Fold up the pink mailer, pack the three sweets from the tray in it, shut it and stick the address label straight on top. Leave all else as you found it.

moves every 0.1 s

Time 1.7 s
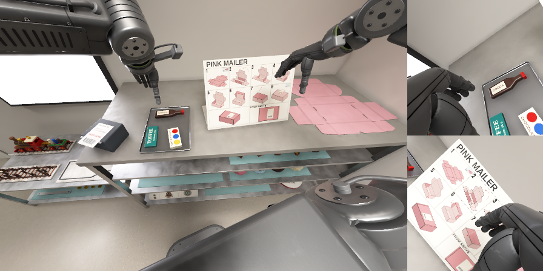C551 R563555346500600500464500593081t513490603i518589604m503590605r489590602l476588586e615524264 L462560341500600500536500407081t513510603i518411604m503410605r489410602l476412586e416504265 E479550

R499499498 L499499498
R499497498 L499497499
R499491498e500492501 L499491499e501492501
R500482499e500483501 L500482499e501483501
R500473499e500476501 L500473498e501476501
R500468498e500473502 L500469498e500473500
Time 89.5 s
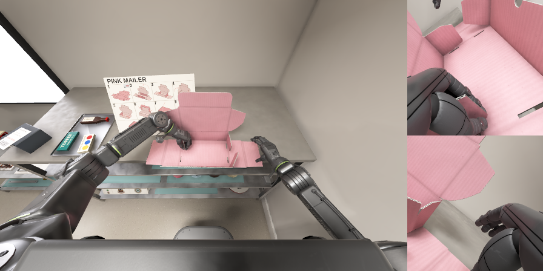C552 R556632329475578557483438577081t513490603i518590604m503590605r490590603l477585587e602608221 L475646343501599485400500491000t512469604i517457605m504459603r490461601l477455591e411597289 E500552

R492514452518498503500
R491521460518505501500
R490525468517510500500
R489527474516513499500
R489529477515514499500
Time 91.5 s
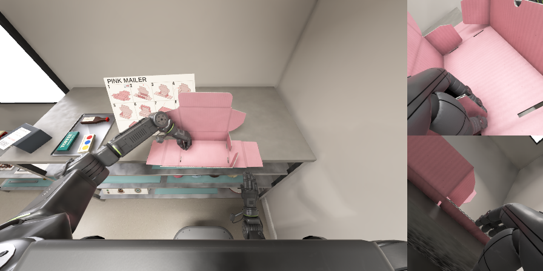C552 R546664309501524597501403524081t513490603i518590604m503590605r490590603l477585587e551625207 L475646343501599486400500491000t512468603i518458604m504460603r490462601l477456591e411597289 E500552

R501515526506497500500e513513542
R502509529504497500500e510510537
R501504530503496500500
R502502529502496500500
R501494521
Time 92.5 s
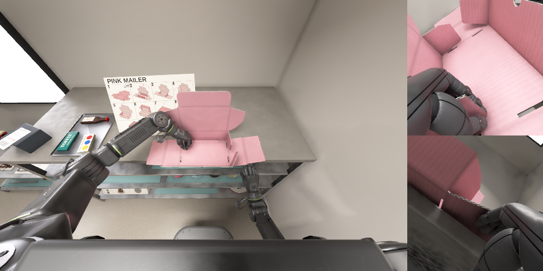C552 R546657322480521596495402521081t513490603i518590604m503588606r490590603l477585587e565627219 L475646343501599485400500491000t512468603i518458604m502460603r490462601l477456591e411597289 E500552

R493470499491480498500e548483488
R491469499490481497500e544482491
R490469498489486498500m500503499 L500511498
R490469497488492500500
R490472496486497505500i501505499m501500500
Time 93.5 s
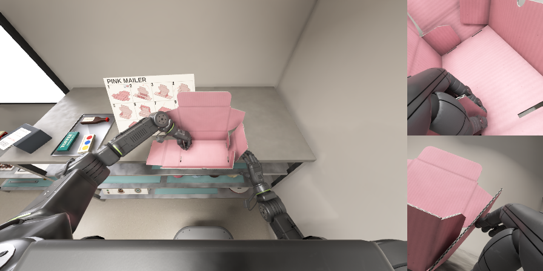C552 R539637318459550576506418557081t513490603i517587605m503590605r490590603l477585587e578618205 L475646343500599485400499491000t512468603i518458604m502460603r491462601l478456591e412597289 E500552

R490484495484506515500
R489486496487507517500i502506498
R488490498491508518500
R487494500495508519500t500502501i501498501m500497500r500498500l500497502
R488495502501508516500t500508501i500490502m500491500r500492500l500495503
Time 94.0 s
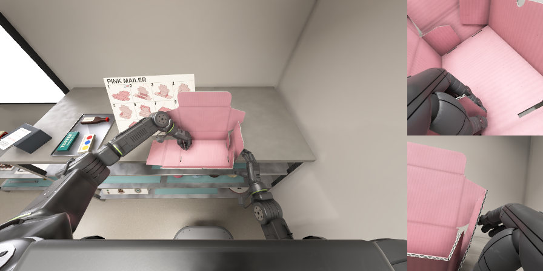C552 R534632317454551573532433567081t513491604i518591604m503588605r490588603l477584588e563619198 L475646343500599485400499491000t512468603i518458604m502460603r491462601l478456591e412597290 E500552

R489495504506507512500t500506502i500491503m500498501r500494500l500498501
R491494506510506506500t500517503i500490503m500495501r500494499l500499501
R493493508513505501500t501531502i500484503m500492500l499500500
R494492508515503497500t502534500i500483502m500490500
R495492508514501494500t502520500i500490501m500495500r500499500
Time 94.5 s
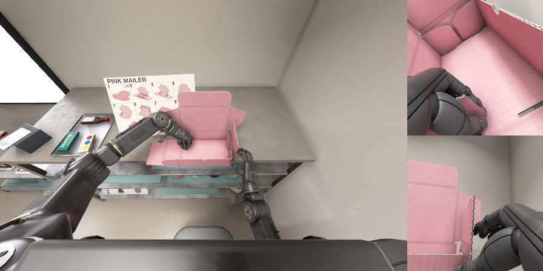C552 R531629319457535583540425552041t512520607i517571608m503576606r490581602l476581589e556621199 L476646343500599485400499491000t512468603i518458604m502460603r491462601l478456591e412597290 E500552

R494492506510497489500t501505498i500497499r500497500l500497501
R493493505506493485500t501501497i500497498m500497499r500499500l501499500
R493493503504490481500t501503497i500497498m500496499
R493494503503490481500t501501499i501499499m500497500l500501500
R494496502502492486500t501496500i501503500m500501500
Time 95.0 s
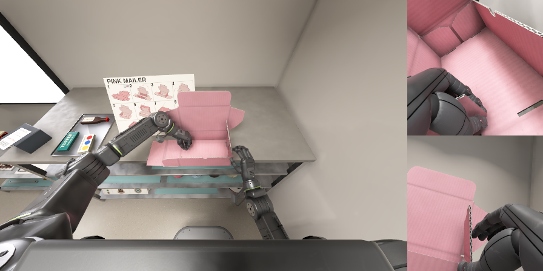C552 R529626320457538582517414549038t512519605i516567606m503573605r490579602l477580590e565622204 L475646343501599485400500491000t512468603i518458604m502460603r491462601l478456591e411597289 E500552

Rt500492500i501506500m500503500
Rt500490500i501506500m500503500
Ri501500499m500496500r500491500l500493502
R499500501t500490500i501504499m500501500r500497500l500497501
Rt500489500i502508499m500504500r500501500l500502499
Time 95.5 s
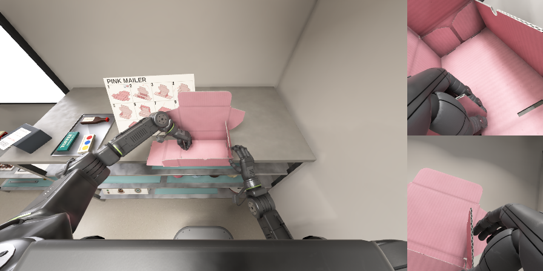C552 R528626321456539581512413549055t512506605i517573605m503574605r490575602l476576591e568622205 L475647343500599485400499491000t512468603i518458604m502460603r491462601l478456591e412597289 E500552

Rt500492500i502510500
Rl500503499
Rt500498500i501504500 L499500501500500500500
Rr500501500
Rt500499499i501500500
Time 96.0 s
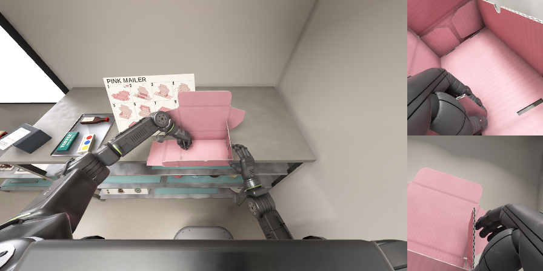C552 R528626320456539581512414549069t513499605i518583605m503579605r490579602l476580590e569621205 L475646343500599485400499491000t512468603i518457605m502460603r490462601l478456591e412596289 E500552

Ri501499500 L500501500
Ri501498500
Rt500501500i501497500 L501503499
R500499498 L500507497498499499500
R500498497i500497500 L500511496
Ri500497500
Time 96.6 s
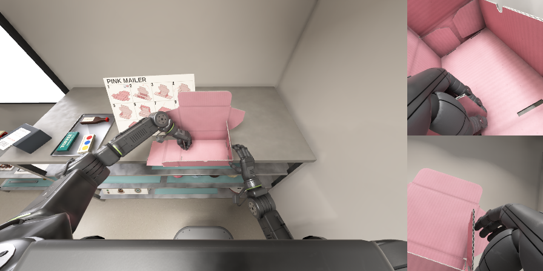C552 R528625320456539581512414549067t513500604i518580605m503579605r490579602l476580590e569621204 L475647343501599485400499491000t512468603i518458604m502460603r491462601l477456591e412597289 E500552

Ri500497501 L500511496
hold
Ri501497501
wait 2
R500501501503499499500 L500512497
R501502502507498498500
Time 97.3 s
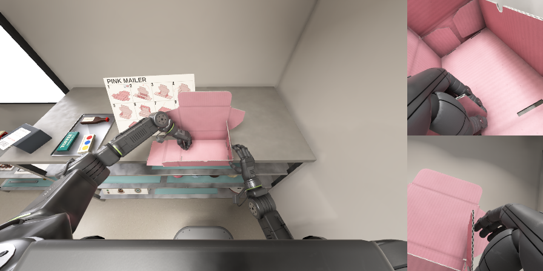C552 R528625320456539581512413548066t513500604i518579605m503579605r490579602l476580590e569621205 L476647343501599485400500491000t512468603i518458604m502460603r491462601l477456591e412597289 E500552

R501504504510497498500i500497500
R502505505511496498500
R501504505508497498500
R501502504505498499500
Rt498500500
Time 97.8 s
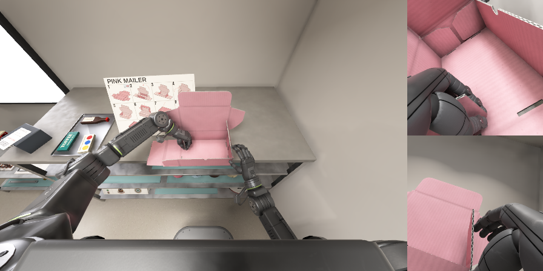C552 R529626321454530583508408538066t514500604i518578605m503579605r490579602l476580590e574622210 L476647343501599485400499491000t512468603i518458604m502460603r491462601l477456591e412597289 E500552

Rt497500500
hold
Rt496500500
R499501502499499498500
R497500503496496493500i500499500
R494500504493493487500t496501501
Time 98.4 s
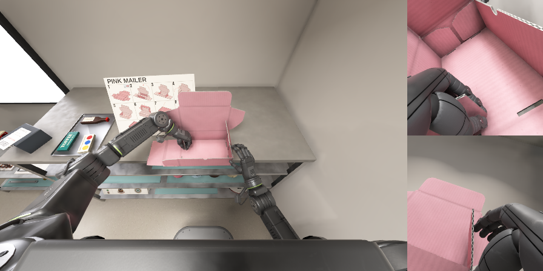C552 R528626322453533582503408539066t513500604i517578605m503579605r490579602l476580590e576621210 L476647343501599485400500491000t512468603i518458604m502460603r491462601l477456591e412597289 E500552

R493499505490491484500i500499501
R492499505489491483500
R493500505487491483500t497501500
R493501506486491485500i501499500
R494502506483492487500t498501499
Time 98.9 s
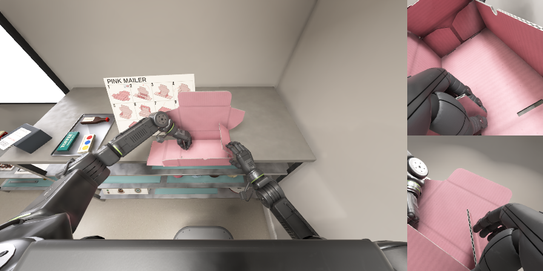C552 R525626323453557568478418553066t511500605i517578606m503579605r490579602l476580590e588618217 L475647343501599485400500491000t512468603i518458604m502460603r491462601l477456591e412597289 E500552

R495503506481493489500i502500500
R496504506479494491500t499501499
R496505506479495491500t500501500i501500500
R497505506479497491500t501500500
R497506506479498491500t502499500
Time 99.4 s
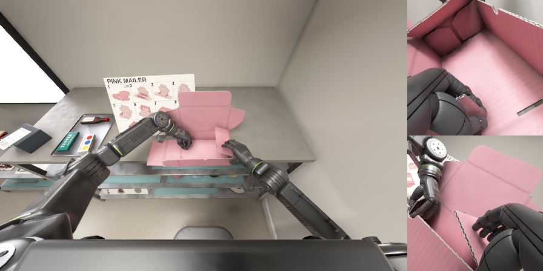C552 R524629324458579544464441572066t511500604i519579605m503579605r490579602l476580590e598614230 L475647343501599485400500491000t512468603i518458604m502460603r491462601l477456591e412597289 E500552

R498507506479501491500i499499500
R498510506479504491500
R499511506479505491500t501500500
R498514505480504491500
R499519505480502490500m499498501
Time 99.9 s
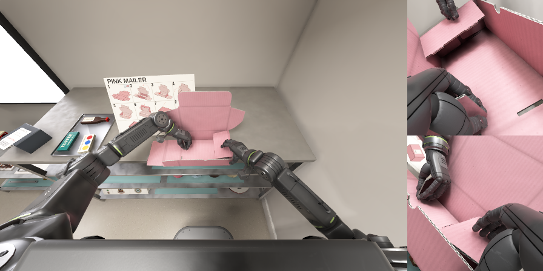C552 R524633326470593521462468587067t513500604i518578605m504579605r491583601l476580590e597614242 L476647344501599485400500491000t512468603i518458604m502460603r491462601l477456591e412597290 E500552

R499521505482498489500
R501518504489492489500r498494502
R502514503495486489500r498493502l497496502 L500513497
R504508503500483490500r498494502
R505505502502481490500r498494501l496495503
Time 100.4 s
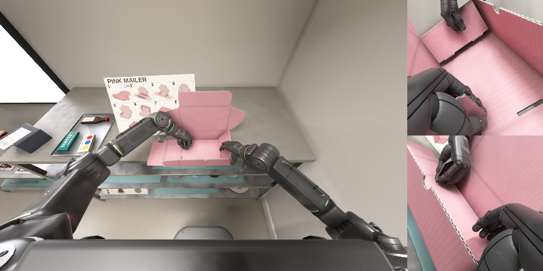C552 R524637326484598510445483582066t513500604i518578605m503578606r490580602l479583588e597612252 L476647343501599485400500491000t512468603i518458604m502460603r491462601l477456591e412597289 E500552

R504505502503481491500r498495501l495496502
R504504502503481491500l495495502
R504503503504481491500l497495502
R504503505504480492500l498495502
R504502506505480493500r500498500
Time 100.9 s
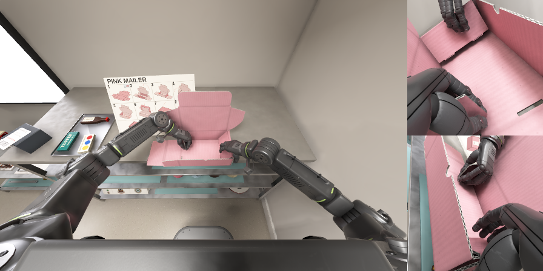C552 R526638327494599513422487561066t513500604i518578605m503578606r489577603l475577591e602606258 L476647343501599485400500491000t512468603i518458604m502460603r491462601l477456591e412597289 E500552

R504502508506480494500l499496502
R504502508507480494500
R504502509507480494500r500500499l500499500
R503502509507480494500r500501500l500502499
R502502509507480493500r500501500l502505498
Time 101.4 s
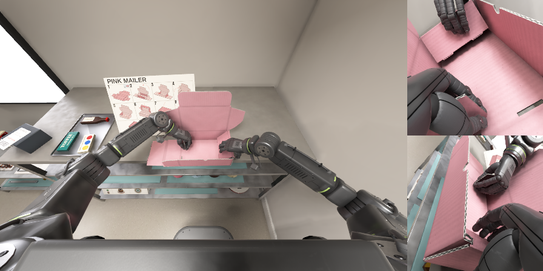C552 R528638330498598521408490538066t513500604i518578605m503578606r489577602l475575592e604601263 L476647343501599485400500491000t512468603i518458604m502460603r491462601l477456591e412597289 E500552

R501502509507480493500m500501500
R501502509507480493500r500501500
R501502509508480493500 L499513497497500500500
R501502508507482494500m500500499l500501500
R501502506505488496500
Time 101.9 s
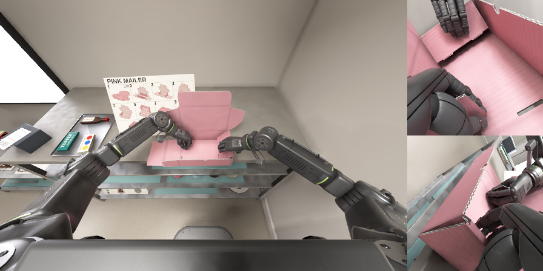C552 R528639334500595532400497507067t513500604i518579605m503579605r489579602l476580590e603598268 L475647343501599485400500491000t512468603i518458604m502460603r491462601l477456591e412597289 E500552

Ri499499500
hold
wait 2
Rt500505500m500495500r500496500l500496501
Rt500506500m500494500r500495500l500495502
Rt500506500l500495501
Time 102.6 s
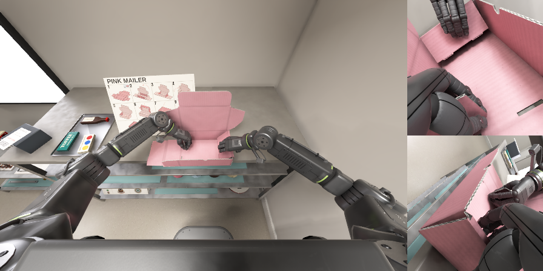C552 R528639334499594533400498504063t513503604i518580605m503576605r489576602l477575592e603598269 L475647343501599485400500491000t512468603i518458604m502460603r491462601l477456591e412597289 E500552

Rt499506500m500500501r500495500l500496500
Rt499505500r500495500l500496500
Rt500505500r500495500l500496500
Rt500505500r500495500l500496500
Rt500505500r501500500l500496500
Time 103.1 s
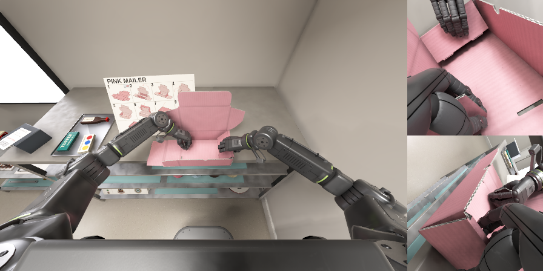C552 R528639334499594533400498504055t513511604i517580605m503577605r489570602l477569592e603598269 L475647343501599485400500491000t512468603i518458604m502460603r491462601l477456591e412597289 E500552

Ri500499500r500501500l500496500
Rt500503500l500496500
Rt500503500l500496500
Rt500503500l500496500
Rt500503500l500496500
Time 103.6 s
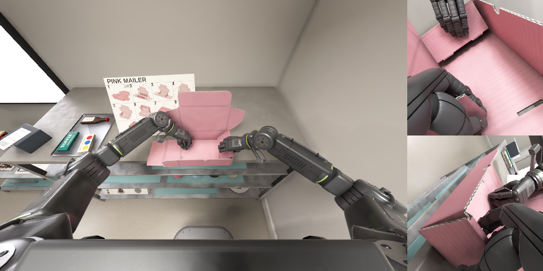C552 R528639334499594533400498504050t513516604i517580605m503577606r489571602l477562592e603598269 L475647343501599485400500491000t512468603i518458604m502460603r491462601l477456591e412597289 E500552

Rt500503500l500496500
Rl500496500
Rt500503500l500495500
Rl500501500
Rt500502500l500501500
Rt500502500
Rt500502500
Rt500502500
Rt500502500
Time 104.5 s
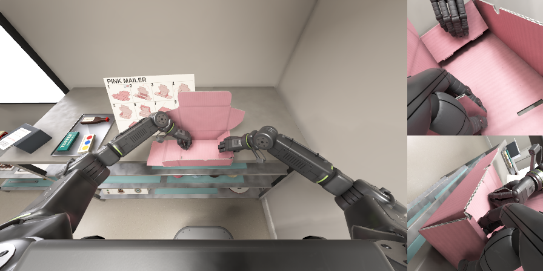C552 R528639334499594533400498504043t513522604i517579605m503577606r489571602l477560592e603598269 L475647343501599485400500491000t512468603i518458604m502460603r491462601l477456591e412597289 E500552

Rt500502500
Rt500502500
Rt499502500
Rt499502500
Rt500502500
Rt500502500
hold
Rt500500499i500496501l500512500
Rt501505498i500494501m500498500l500514500
R501502501500500501500
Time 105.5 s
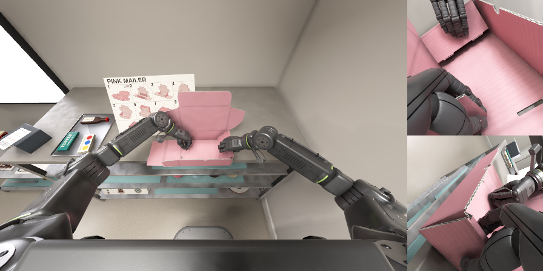C552 R528639334499594533400498504039t513526604i518578605m503576606r489571602l477572592e603598269 L475647343501599485400500491000t512468603i518458604m502460603r491462601l477456591e412597289 E500552

R502503502500499502500
R503503502m500498500
R504503502501499502500t500505499i500495500r500499500
R504504502501499503500t500505499i500494500m500497499
R504504502501499503500
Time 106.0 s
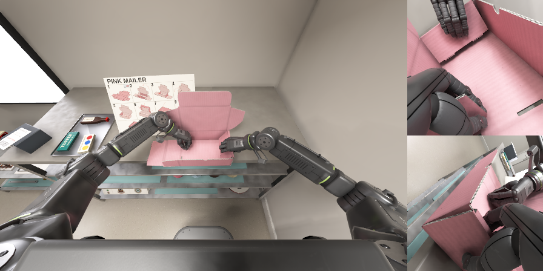C552 R530640335495594534400494502032t513531603i518576605m503574605r489571602l477574592e604598268 L476647343501599485400500491000t512468603i518458604m502460603r491462601l477456591e412597289 E500552

R504504502501499503500i499494500m500497499
R504504502t500503499i499493500m500497500r500498500
R503503502t501505498m500498500
R503503502m500498500
R502503501t500505499i500494500m500498500r500498500
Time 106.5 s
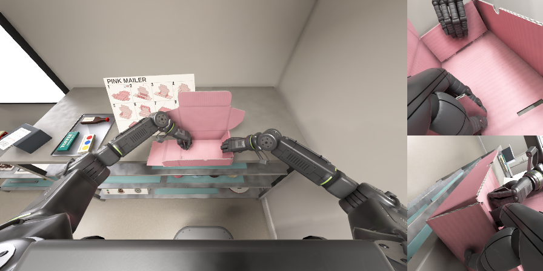C552 R531641335493594535400492502024t514536601i518572605m503572605r489570602l477574592e605598266 L476647343501599485400500491000t512468603i518458604m502460603r491462601l477456591e412597289 E500552

R502503501t500505499i500494500m500497500
R502503501t500505499i500493500m500497500r500498500
R502503501t501507498i499492500m500496500r500497500
Rt501507497i499491499
Rt501508497i499490499m500495500r500496499
R501503501499500500500t502508496i500489499m500494499
